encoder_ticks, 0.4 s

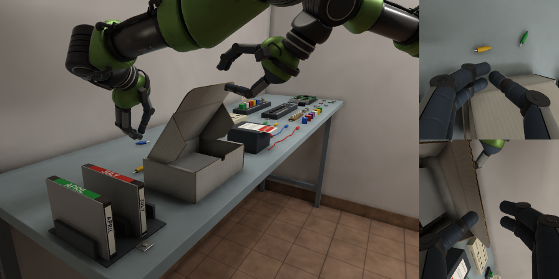R joints -47 -14 118 -21 -79 48, 468 -4 266, 95 1 -32, 32 -6 95, 28, tips 0 -23 146, 12 22 146, -12 22 147. L joints 1 27 51 62 -77 64, 667 84 131, 26 -34 -90, -11 -94 32, 0, tips 0 8 145, 12 -7 146, -12 -9 146. Torso joints 843. Camera 171 544 315, 51 -81 -30, -84 -54 1
1512,1885,3386,1808,1147,2597,28,0,-23,146,12,22,146,-12,22,147,2054,2360,2625,2759,1167,2780,0,0,8,145,12,-7,146,-12,-9,146,843

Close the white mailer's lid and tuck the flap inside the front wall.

1513,1918,3350,1771,1136,2580,28,0,-23,145,12,21,146,-12,22,147,1953,2392,2505,2799,1292,2743,0,0,-1,141,12,1,144,-12,0,143,843
